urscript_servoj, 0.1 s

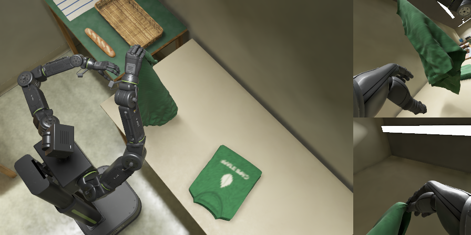R joints 130 15 -54 54 69 -40 20, 541 -26 853, 79 56 -26, 21 16 97, 0, tips 11 36 105, 19 43 106, 3 42 106, -11 38 103, -23 40 92. L joints 60 84 -50 111 145 -35 -40, 493 246 332, 27 -65 -72, -58 48 -65, 66, tips 13 -1 105, 18 -79 106, 3 -81 105, -10 -81 102, -24 -82 89. Torso joints 689. Base. Camera 181 -775 2030, 23 33 -92, 77 -64 -4
servoj([2.2730, 0.2697, -0.9408, 0.9392, 1.1994, -0.6952, 0.3554]) # right
rq_move(255) # right
set_thumb([0.011, 0.036, 0.105]) # right
set_index([0.019, 0.043, 0.106]) # right
set_middle([0.003, 0.042, 0.106]) # right
set_ring([-0.011, 0.038, 0.103]) # right
set_little([-0.023, 0.040, 0.092]) # right
servoj([1.0496, 1.4634, -0.8700, 1.9415, 2.5350, -0.6152, -0.6938]) # left
rq_move(45) # left
set_thumb([0.013, -0.001, 0.105]) # left
set_index([0.018, -0.079, 0.106]) # left
set_middle([0.003, -0.081, 0.105]) # left
set_ring([-0.010, -0.081, 0.102]) # left
set_little([-0.024, -0.082, 0.089]) # left
set_torso([0.689])
set_base([0.000, 0.000, 0.0000])

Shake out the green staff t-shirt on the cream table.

servoj([2.2365, 0.2783, -0.8890, 0.9455, 1.3057, -0.6829, 0.2633]) # right
set_thumb([0.021, 0.083, 0.072]) # right
set_index([0.014, 0.015, 0.090]) # right
set_middle([0.005, 0.027, 0.097]) # right
set_ring([-0.010, 0.039, 0.103]) # right
set_little([-0.023, 0.041, 0.092]) # right
servoj([1.0947, 1.4104, -0.8780, 1.8843, 2.4971, -0.6948, -0.5415]) # left
rq_move(83) # left
set_thumb([0.013, -0.003, 0.105]) # left
set_index([0.018, -0.078, 0.106]) # left
set_middle([0.003, -0.079, 0.105]) # left
set_little([-0.024, -0.081, 0.089]) # left
set_base([0.000, 0.000, -0.0002])
